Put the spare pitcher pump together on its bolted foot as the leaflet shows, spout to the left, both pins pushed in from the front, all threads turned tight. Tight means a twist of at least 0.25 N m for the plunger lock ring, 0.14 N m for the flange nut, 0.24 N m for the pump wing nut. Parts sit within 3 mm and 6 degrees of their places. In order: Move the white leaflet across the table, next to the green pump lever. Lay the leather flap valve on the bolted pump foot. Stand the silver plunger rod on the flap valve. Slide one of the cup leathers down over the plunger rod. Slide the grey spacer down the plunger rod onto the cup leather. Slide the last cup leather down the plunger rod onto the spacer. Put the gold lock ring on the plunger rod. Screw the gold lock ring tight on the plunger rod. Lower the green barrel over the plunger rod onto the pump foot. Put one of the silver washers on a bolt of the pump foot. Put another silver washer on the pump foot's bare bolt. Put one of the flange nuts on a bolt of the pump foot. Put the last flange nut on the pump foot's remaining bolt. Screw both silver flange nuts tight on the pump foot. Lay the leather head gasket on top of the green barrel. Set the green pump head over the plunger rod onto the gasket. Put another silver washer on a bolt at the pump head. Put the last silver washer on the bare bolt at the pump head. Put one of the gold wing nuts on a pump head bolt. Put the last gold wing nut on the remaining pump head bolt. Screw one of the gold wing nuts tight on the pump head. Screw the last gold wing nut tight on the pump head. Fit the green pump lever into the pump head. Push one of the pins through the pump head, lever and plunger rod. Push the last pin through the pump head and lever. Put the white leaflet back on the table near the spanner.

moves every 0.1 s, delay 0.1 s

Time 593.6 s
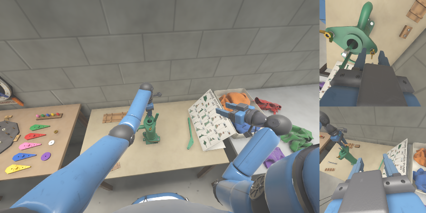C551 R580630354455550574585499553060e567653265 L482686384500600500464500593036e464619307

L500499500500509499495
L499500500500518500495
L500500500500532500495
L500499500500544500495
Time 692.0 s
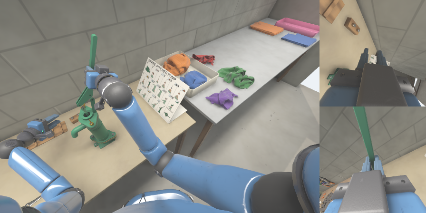C551 R434576357435516574572545553013e507633286 L359651350507542590506410542027e419649254

L493518517497482475500
L492519517497482475500
L491520518497481475500
L491520518498481475500
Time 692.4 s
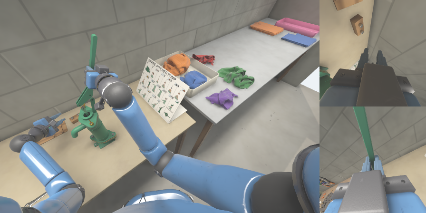C551 R434576357435516574572545553013e507633286 L355661360498546589454421540027e418648259

L493520518498481475500
L494518516498482475500
L495515514498482475500
L496512511498482475500
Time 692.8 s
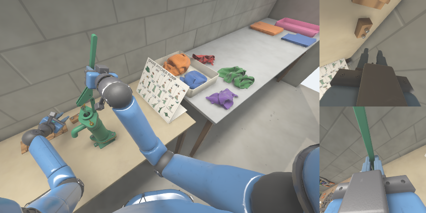C551 R434576357435516574572545553013e507633286 L352669367492551586418447524027e416645264

L497510509499482475500
L497509507499482475500
L498507506500483476500
L498508506500486480500
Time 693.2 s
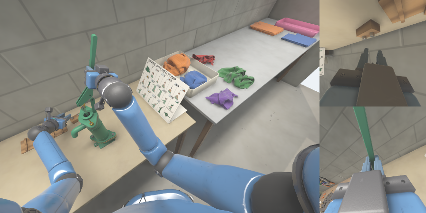C551 R434576357435516574572545553013e507633286 L350673371490555583402478503027e414644266

L498510506500489484500
L499509505500493490500
L500508504499497495500
hold
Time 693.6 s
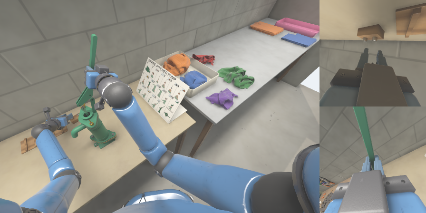C551 R434576357435516574572545553013e507633286 L350678374490557581401500488027e412642270

L500500500
hold
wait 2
L500505502
L499511504501499500500
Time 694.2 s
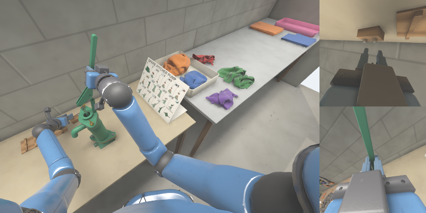C551 R434576357435516574572545553013e507633286 L350678374490558581401500488027e412642270

L499513506
L499514506
L500511505
L500506503
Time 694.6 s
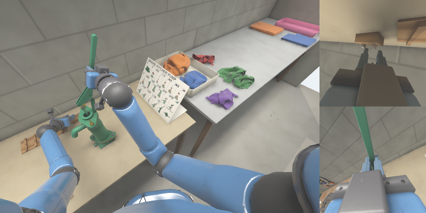C551 R434576357435516574572545553013e507633286 L349685377490557582401500487027e411640273

L500502501
hold
hold
L500500499500500500494
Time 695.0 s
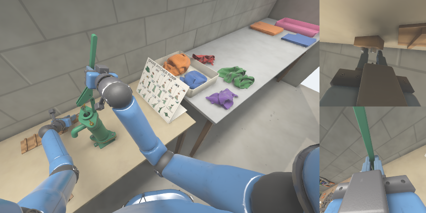C551 R434576357435516574572545553013e507633286 L349686377490557582401500487027e410639273

hold
L500499500
hold
L501499499500500500494
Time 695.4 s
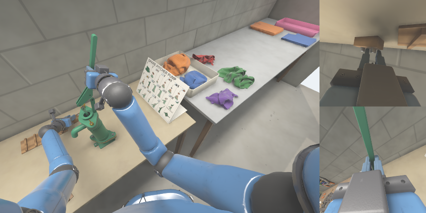C551 R434576357435516574572545553013e507633286 L349686377490557582401500487021e410639273

hold
L500499500500500500495
L500499500
L500499500500500500495
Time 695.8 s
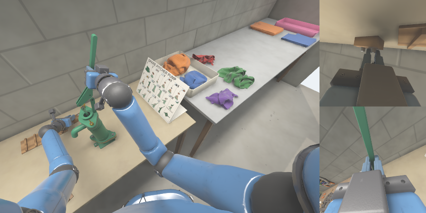C551 R434576357435516574572545553013e507633286 L349686378490557581401500487014e410639273

hold
L500499499500500500504
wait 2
L501495500
L501491500
L500483499
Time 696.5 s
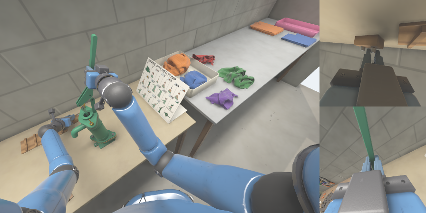C551 R434576357435516574572545553013e507633286 L349685378490557581401500487014e410639273

L501476498
L505472497500502502500
L510470494499503505500
L518469486497505508500
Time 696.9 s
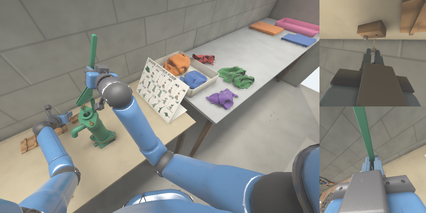C551 R434576357435516574572545553013e507633286 L351673376489557581401496489014e413642271

L526468478496507511500
L530468472496508515500
L530469469495508518500
L524470472495510523500
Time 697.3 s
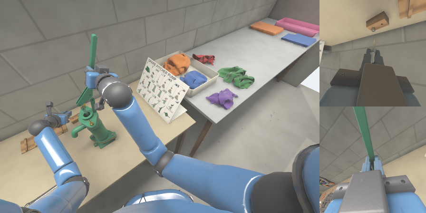C551 R434576357435516574572545553013e507633286 L363659364485560578403474501014e423649262

L516471478495512527500
L510474483494513528500
L506476487494514528500
L504478490494514529500
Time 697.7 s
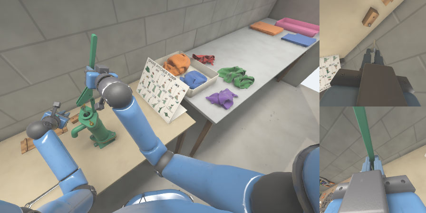C551 R434576357435516574572545553013e507633286 L368647356475558577425438522014e429651257

L502478491494514529500
L501478492494513529500
L501479493493512528500
L501479494493512528500
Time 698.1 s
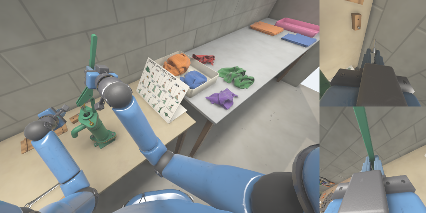C551 R434576357435516574572545553013e507633286 L369638353465553577465416541014e431652256

L500479495492512529500
L499479495492512529500
L499479495491511528500
L499480495491510529500
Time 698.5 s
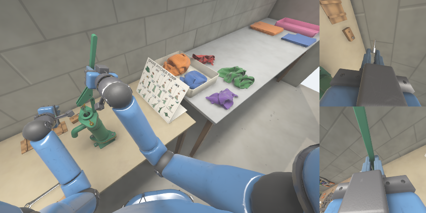C551 R434576357435516574572545553013e507633286 L369629350457546578512417555014e432652255

L499480496490510529500
L499480496490510528500
L499480496489509529500
L500481496489508529500
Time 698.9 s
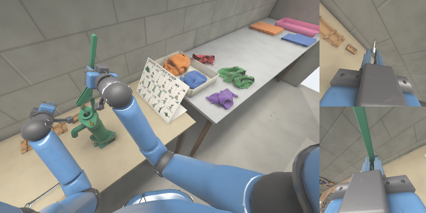C551 R434576357435516574572545553013e507633286 L368621349451539578549437561014e432652255

L500481496488508529500
L501482496487507528500
L502482496487506528500
L502482495487505528500
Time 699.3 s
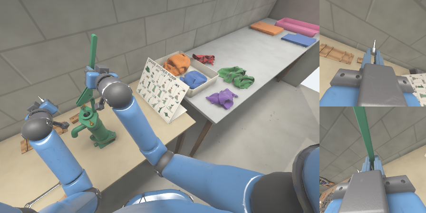C551 R434576357435516574572545553013e507633286 L368612347444530577577484562014e433652256

L503484494486505528500
L504485494485504528500
L505486494484503528500
L507487494483502527500
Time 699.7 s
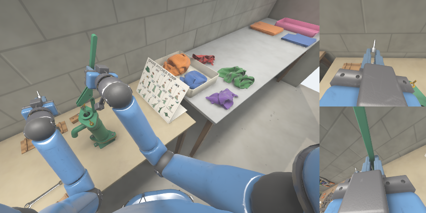C551 R434576357435516574572545553013e507633286 L370606345438523575578526556014e434652256

L509489493482501526500
L511490493481500526500
L512492492481499525500
L516496490480498524500
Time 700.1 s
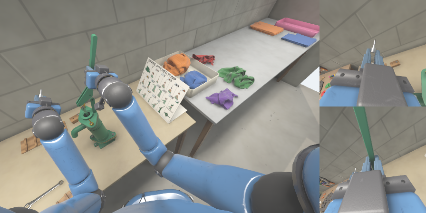C551 R434576357435516574572545553013e507633286 L375602342430517569556573538014e438653255

L521500488479496523500
L529506483479492520500
L536511478481488517500
L540512474485485515500
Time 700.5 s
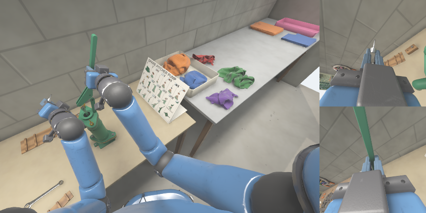C551 R434576357435516574572545553013e507633286 L385604336420514558530594518014e443654251

L541512472489483514500
L541511474490481516500
L541511479490478517500
L540514488489477516500
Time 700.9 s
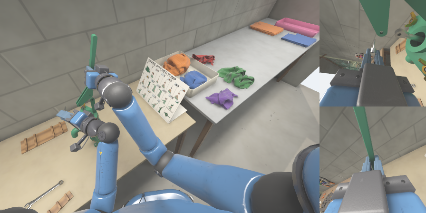C551 R434576357435516574572545553013e507633286 L406609324404499528499600502014e448655243

L538516497490477515500
L532513503493481512500
L525508505496486509500
L514504505498491506500
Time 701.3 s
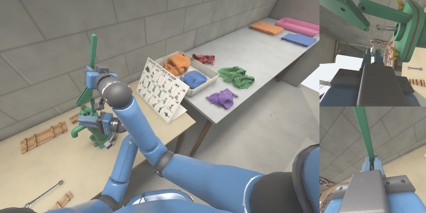C551 R434576357435516574572545553013e507633286 L420615324402482501482597487014e453654252

L505502506499496503500
L501500504500498501500
hold
hold
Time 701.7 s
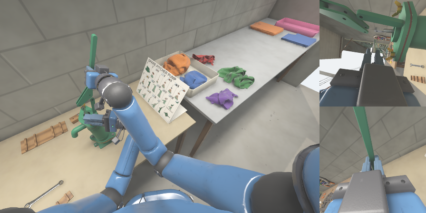C551 R434576357435516574572545553013e507633286 L422615326402479497480597485014e454653256

L500500499
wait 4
R500501500501499501500
R500504501502498500500
R501506501501498500500
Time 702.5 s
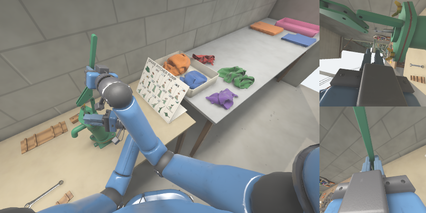C551 R434576357434515574571545554013e507634286 L421616326402479497480597485014e454653256

R501506500
R500505499
R500504499501500500500
R500503499
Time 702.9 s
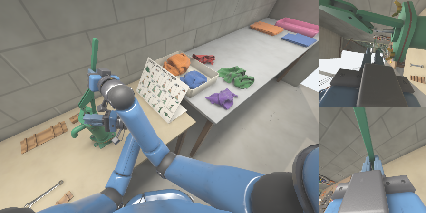C551 R433580357433515573570544556013e510636285 L421615326402479497480597485014e454653256

R501502500
R501501500
hold
R500498499
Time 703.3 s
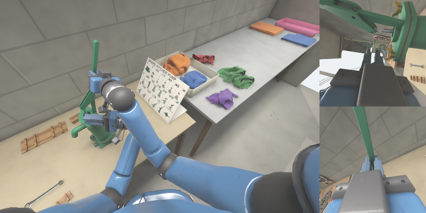C551 R434581357433515573570544556013e510636284 L421616326402479497480597485014e454653256

hold
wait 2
R501500499
R501502499
R501504500500500502500
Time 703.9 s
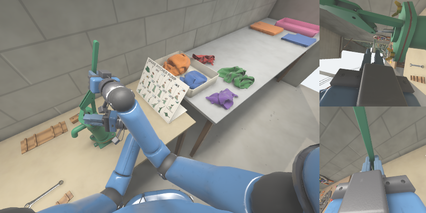C551 R434582357433515573570544556013e511636284 L421616326402479497480597485014e454653256

R501505500499501502500
R502504500
R501503499500501501500
hold
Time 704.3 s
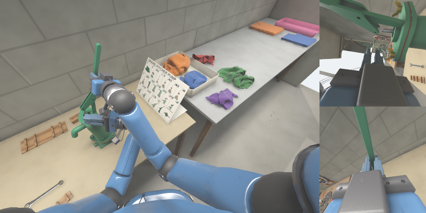C551 R434584358434515573570545555013e512638283 L421616326402479497480597485014e454653256

hold
hold
R501498500
hold
hold
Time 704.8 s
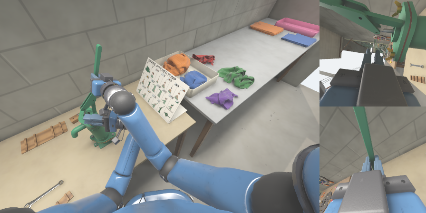C551 R434585358434515573570546554013e512638283 L421616326402479497480597485014e454653256

hold
L499500502
L498500505499501500500
L497500507
L496500507
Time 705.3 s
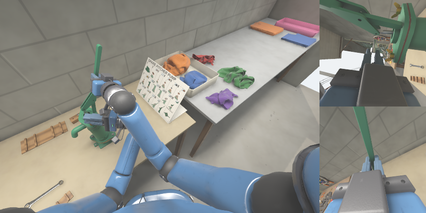C551 R434585358434515573570546554013e512638283 L421616327402479498479597484014e454653257

L496500506
L497499505
L498499504
L497499503
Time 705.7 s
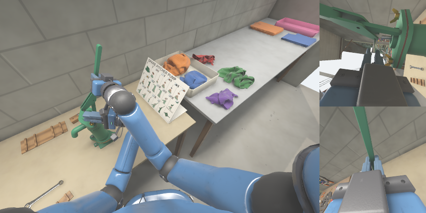C551 R434585358434515573570546554013e512638283 L419616330402479498480597484014e454653258

L497499503
L498500503
L499500502
L499499501
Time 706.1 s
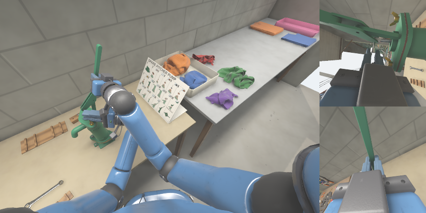C551 R434585358434515573570546554013e512638283 L418616332402479498479597484014e454652259

hold
L500499500
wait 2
L500499500
L499500502
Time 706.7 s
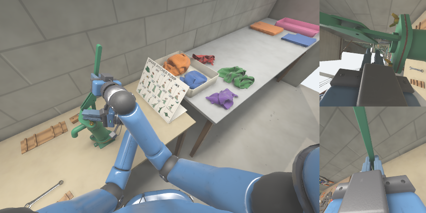C551 R434585358434515573570546554013e512638283 L417616332402479498480597484014e454652260

L498500503
L497499503
L497499503
L497500503
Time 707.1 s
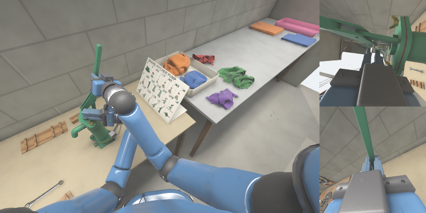C551 R434585358434515573570546554013e512638283 L417616333402479498479597484014e454652261

L498500503
L498499502
L499499501
hold
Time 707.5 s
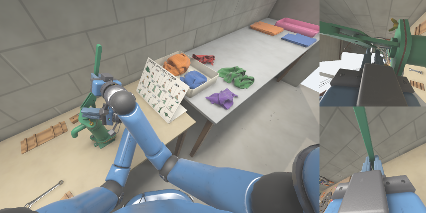C551 R434585358434515573570546554013e512638283 L415616335402479498480597484014e453652262

hold
R500499500500500501500
R501499500499499502500
hold
hold
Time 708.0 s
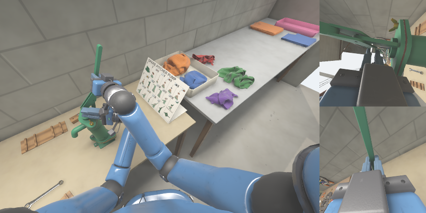C551 R434585358433515573570547554013e513638283 L415616335402479498479597484014e453652262

hold
L500500500500500500510
hold
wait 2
R500498499500500501500
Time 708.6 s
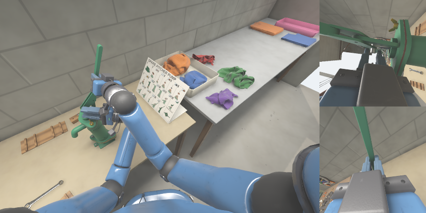C551 R434585358433515573570547554013e513638283 L415616335402479498479597484024e454651262

hold
R501498499
hold
hold
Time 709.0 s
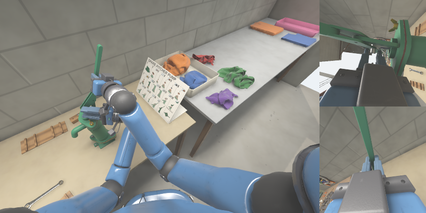C551 R434585358433515573570547554013e513638283 L415616335402479498479597484024e454651262

hold
R500498499 L508500496
L515501491
L516498487500502503500
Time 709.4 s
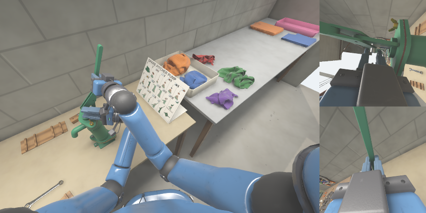C551 R434585358433515573570547554013e513638283 L418616334402479498479597484024e454652261

L513493485499506507500
L501482483498512514500
L489471481496516521500
L483468482491518521500
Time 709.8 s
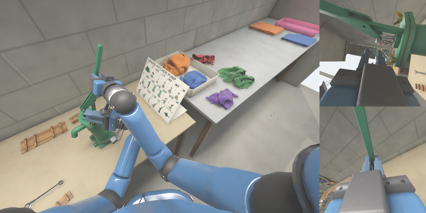C551 R434585358433515573569547554013e512638283 L420611327407464512462592486024e449655244

L479471487485518518500
L464484497480515508500
L449497506477510497500
L446503510480507491500
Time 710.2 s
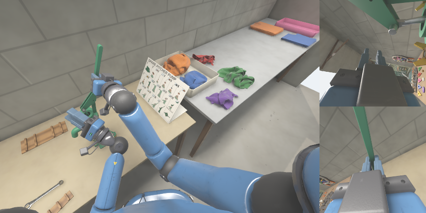C551 R434585358433515573570547554013e513638283 L406602325421457544443579476024e446655224

L450504511487507488500
L456501511496508486500
L462498509505510483500
L469497507513511480500
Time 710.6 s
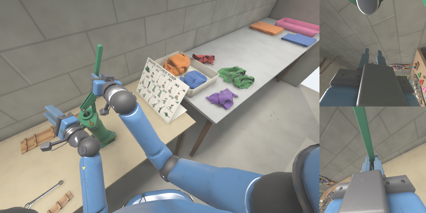C551 R434585358433515573569547554013e513638283 L385603329421478558455585471024e449655229

L475497506518510478503
L480499506520509477500
L484501505521509477500
L487502504521508476500
